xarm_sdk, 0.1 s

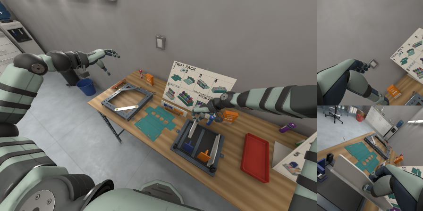R 496 -109 138, -17 -4 -99, 41 91 -10, 0, tips 12 32 104, 20 43 105, 4 44 105, -8 36 47. L 564 355 371, 51 -33 -80, -74 31 -60, 81, tips 13 10 103, 18 -89 104, 3 -89 105, -11 -90 102. Base. Camera 130 20 635, 64 15 -75, 23 -97 0
right.set_servo_cartesian([495.8, -109.0, 138.4, -174.1, -7.8, 154.9])
right.set_gripper_position(0)
right.move_thumb(12.0, 31.7, 104.2)
right.move_index(20.0, 43.0, 105.3)
right.move_middle(4.4, 44.5, 105.0)
right.move_ring(-8.3, 36.0, 47.0)
left.set_servo_cartesian([564.2, 355.3, 370.9, -142.9, -4.7, -116.5])
left.set_gripper_position(850)
left.move_thumb(12.6, 10.3, 103.3)
left.move_index(17.7, -89.0, 104.3)
left.move_middle(3.4, -89.5, 105.3)
left.move_ring(-10.5, -90.1, 102.1)
base.move(0.0, 0.0, 0.0)

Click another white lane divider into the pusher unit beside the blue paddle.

right.set_servo_cartesian([482.3, -84.7, 100.8, -174.0, -7.8, 158.8])
right.move_thumb(13.6, 43.4, 100.1)
right.move_index(18.6, 36.9, 103.3)
right.move_middle(4.3, 39.7, 102.6)
right.move_ring(-8.3, 36.0, 46.9)
left.set_servo_cartesian([564.2, 354.9, 371.1, -142.9, -4.7, -116.5])
base.move(-0.2, -0.1, 0.0)
